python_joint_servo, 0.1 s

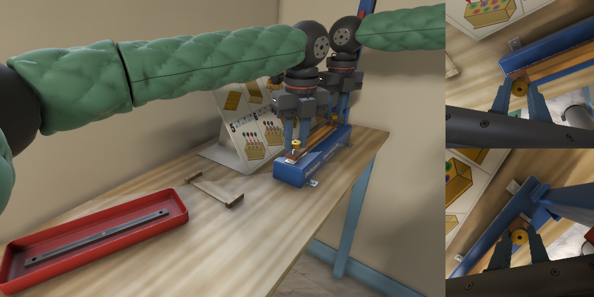R joints 102 32 -105 76 102 -84 38, 946 -197 101, 0 0 -100, 6 -100 0, 25. L joints 94 24 -89 93 93 -92 73, 802 -26 100, 0 0 -100, 6 -100 0, 24. Torso joints 454. Camera 304 197 369, 88 -10 -47, -13 -99 -5
right.servo_j([1.788, 0.565, -1.825, 1.327, 1.773, -1.471, 0.670])
right.gripper.move(0.025)
left.servo_j([1.637, 0.420, -1.557, 1.629, 1.618, -1.601, 1.267])
left.gripper.move(0.024)
torso.move(0.454)

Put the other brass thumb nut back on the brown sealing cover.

right.servo_j([1.784, 0.564, -1.825, 1.326, 1.771, -1.469, 0.669])
right.gripper.move(0.013)
left.servo_j([1.634, 0.420, -1.558, 1.628, 1.615, -1.599, 1.266])
left.gripper.move(0.013)
